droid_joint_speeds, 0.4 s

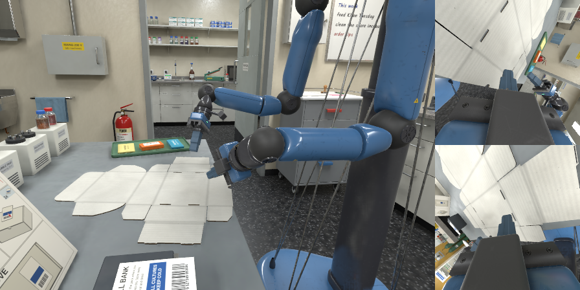R joints 7 2 100 32 -88 25, 505 -149 859, 28 50 -82, -40 -71 -57, 0. L joints 5 -9 102 50 -71 19, 468 85 859, 41 -69 -59, 30 -50 81, 0. Torso joints 711. Base. Camera 562 738 1152, -15 -94 -30, -99 15 2

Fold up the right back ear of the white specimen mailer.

[0.00, 0.00, -0.02, 0.00, 0.02, -0.01, 1.00, 0.00, 0.00, -0.02, 0.01, 0.01, -0.02, 1.00, -0.055, 0.000, 0.000, 0.000]
